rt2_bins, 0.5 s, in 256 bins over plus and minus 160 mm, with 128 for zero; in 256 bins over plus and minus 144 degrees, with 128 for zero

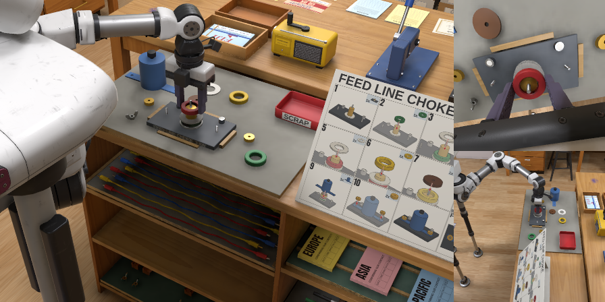R 739 98 82, 1 -1 -100, 11 -99 1, 51. Base. Camera -224 -704 929, 64 46 -62, 59 -80 2

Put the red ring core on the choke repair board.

0 181 116 155 128 128 128 166 128 128 128
